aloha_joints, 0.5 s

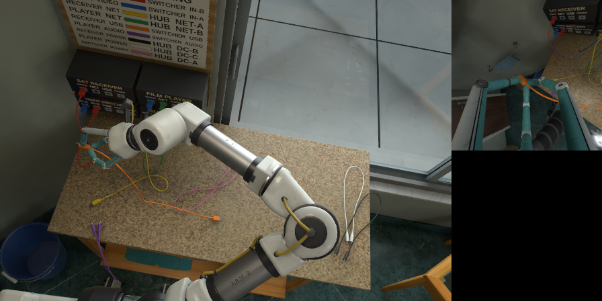R joints 135 51 -119 117 -41 45 -32, 419 40 516, 12 69 -71, -12 -70 -70, 12, tips 0 -22 199, 8 3 199, -7 3 199. Torso joints 449. Base. Camera 16 -278 1419, 45 -3 -89, 11 -99 8
[2.361, 0.888, -2.074, 2.048, -0.714, 0.782, -0.554, 0.07, 0.000, -0.022, 0.199, 0.008, 0.003, 0.199, -0.007, 0.003, 0.199, 0.449, 0.000, 0.000, 0.000]

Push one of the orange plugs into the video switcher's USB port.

[2.360, 0.889, -2.074, 2.047, -0.714, 0.782, -0.556, 0.05, 0.000, -0.022, 0.199, -0.005, 0.002, 0.195, 0.005, 0.001, 0.195, 0.449, 0.000, 0.014, 0.000]
